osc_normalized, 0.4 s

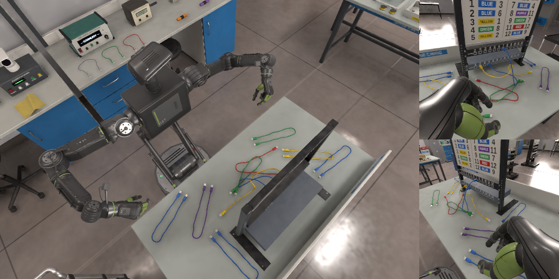R 356 -354 298, -30 53 -80, 89 45 -3, 14, tips 15 27 124, 15 68 126, 6 43 74, -10 41 66, -21 39 60. L 331 420 286, -12 -63 -77, -99 17 1, 14, tips 15 -27 124, 15 -67 126, 7 -43 75, -10 -41 66, -22 -39 60. Base. Camera 808 -284 1322, -40 29 -87, 67 74 -6

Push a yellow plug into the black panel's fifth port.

[0.048, 0.146, 0.034, 0.004, -0.025, 0.138, 0.71, 0.000, 0.000, 0.000, 0.000, 0.000, 0.000, 0.000, 0.000, 0.000, 0.000, 0.000, 0.000, 0.000, 0.000, 0.000, 0.000, 0.000, 0.000, 0.000, 0.000, 0.000, 0.72, 0.000, 0.000, 0.000, 0.000, 0.000, 0.000, 0.000, 0.000, 0.000, 0.000, 0.000, 0.000, 0.000, 0.000, 0.000, 0.000, 0.000, 0.000]
